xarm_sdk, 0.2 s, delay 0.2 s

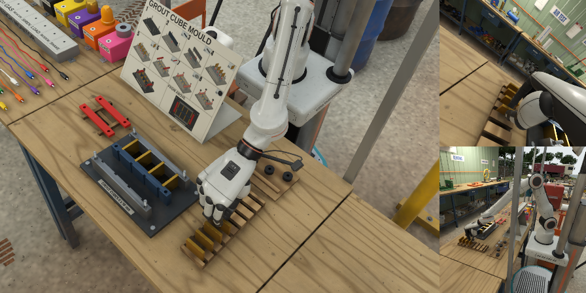R 640 259 65, 9 0 -100, 100 -1 9, 0, tips 22 54 176, 24 78 178, 9 61 99, -14 57 88, -30 57 79. Base. Camera 1090 584 1011, -50 -40 -77, -69 72 7
arm.set_servo_cartesian([639.6, 259.2, 64.7, 174.9, -0.1, 89.4])
arm.set_gripper_position(0)
arm.move_thumb(21.6, 54.3, 176.0)
arm.move_index(23.7, 77.5, 178.0)
arm.move_middle(9.0, 61.1, 98.6)
arm.move_ring(-14.0, 57.2, 87.7)
arm.move_little(-29.8, 56.5, 79.0)
base.move(0.0, 0.0, 0.0)

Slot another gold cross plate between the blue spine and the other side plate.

arm.set_servo_cartesian([645.0, 237.6, 127.9, 174.7, -0.1, 83.6])
arm.move_thumb(23.4, 72.0, 169.5)
arm.move_index(26.3, 60.0, 171.2)
arm.move_middle(9.0, 61.0, 93.0)
arm.move_ring(-13.9, 58.3, 82.5)
arm.move_little(-29.8, 57.7, 75.1)
base.move(-0.2, 0.0, 0.0)
